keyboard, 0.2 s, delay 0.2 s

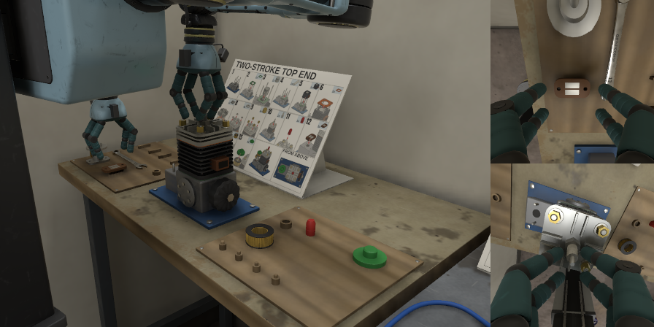R -95 205 868, -5 100 -8, 85 0 -53, 20, tips 18 -18 131, 19 18 131, -19 18 131, -19 -18 131. L -341 349 1067, 0 100 0, 76 0 65, 64, tips 18 40 131, 19 -40 131, -19 -40 131, -19 40 131. Base. Camera 412, 0 34 94, 100 0 0

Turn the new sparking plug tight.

R> d7 w2 q25
